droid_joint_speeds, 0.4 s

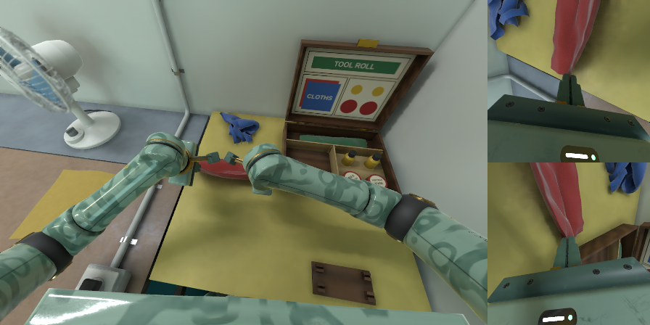R joints 53 17 -72 110 64 -126 35, 460 -39 841, 48 -5 -88, 87 -9 48, 2. L joints 31 31 -41 120 58 -114 -10, 475 165 840, 46 -5 -89, -88 10 -46, 2. Torso joints 303. Base. Head 3 54. Camera 152 4 1329, 58 3 -81, 5 -100 0

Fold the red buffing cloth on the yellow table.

[-0.14, 0.01, -0.15, 0.08, -0.24, 0.00, 0.12, 1.00, -0.24, 0.12, -0.07, 0.14, -0.35, 0.27, -0.02, 1.00, 0.000, 0.000, 0.000, 0.000, 0.00, 0.00]
